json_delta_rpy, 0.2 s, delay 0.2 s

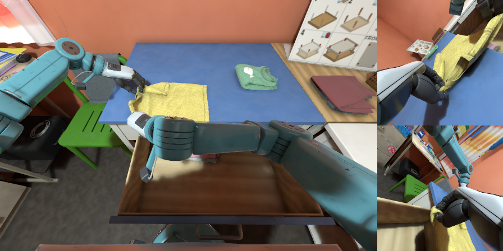R 451 134 812, 30 10 -95, 59 76 27, 0, tips 14 45 122, 23 56 125, 4 55 124. L 666 214 799, 15 -21 -96, -15 96 -24, 12, tips 15 -34 124, 21 -60 125, 4 -60 125. Base. Head 0 55. Camera 219 0 1180, 57 0 -82, 0 -100 0

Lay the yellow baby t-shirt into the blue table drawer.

{"right": {"position": {"x": -0.3, "y": -0.1, "z": -1.7}}, "left": {"position": {"x": -0.1, "y": 9.0, "z": -0.1}, "rotation": {"roll": 2.0, "pitch": 0.8, "yaw": -0.4}, "grip": 0.37, "thumb": {"thumb_x": 0.4, "thumb_y": 4.9, "thumb_z": 0.1}, "index": {"index_x": -0.2, "index_y": -4.0, "index_z": -0.1}, "middle": {"middle_x": -0.1, "middle_y": -5.9, "middle_z": 0.0}}}
